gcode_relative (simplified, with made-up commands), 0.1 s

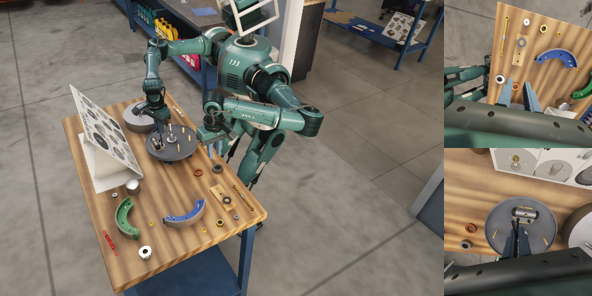R 480 63 143, -1 0 -100, 37 -93 -1, 4. L 384 359 207, -1 -1 -100, 100 1 -1, 22. Base. Camera 767 1065 947, -38 -64 -67, -87 50 1

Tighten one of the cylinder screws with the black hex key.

T1 G91 G1 X-0.3 Y-0.3 Z-0.9 A0.0 B0.0 C0.0 S0.3
